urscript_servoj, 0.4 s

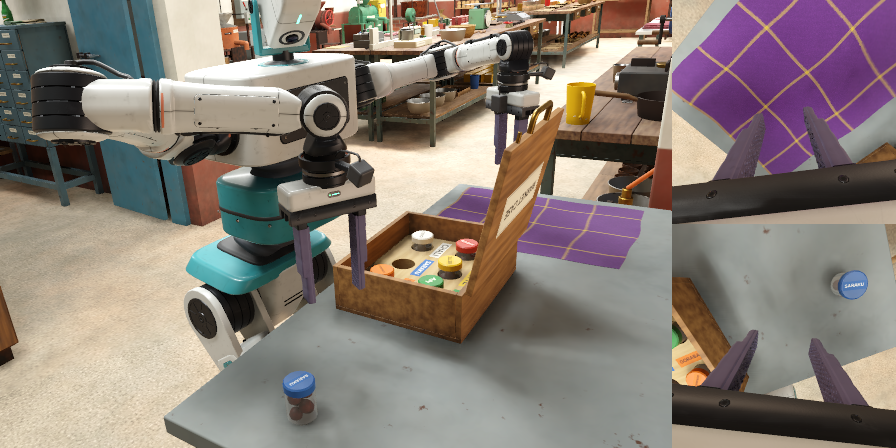R joints 128 57 -122 118 -72 82 -100, 390 -260 134, 0 1 -100, -43 -90 0, 68. L joints 108 83 -94 115 98 -101 -86, 363 407 143, 0 0 -100, 88 -48 0, 52. Torso joints 301. Base. Camera 883 -813 538, -61 70 -38, 77 63 -6
servoj([2.2348, 0.9934, -2.1328, 2.0596, -1.2493, 1.4244, -1.7518]) # right
rq_move(119) # right
servoj([1.8792, 1.4533, -1.6463, 2.0030, 1.7022, -1.7648, -1.5079]) # left
rq_move(152) # left
set_torso([0.301])
set_base([0.000, 0.000, 0.0000])

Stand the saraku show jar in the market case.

servoj([2.1924, 1.1796, -2.1718, 1.8828, -1.3642, 1.4930, -2.0693]) # right
rq_move(107) # right
servoj([1.8783, 1.4529, -1.6471, 2.0033, 1.7006, -1.7638, -1.5075]) # left
set_base([0.000, 0.000, 0.0001])
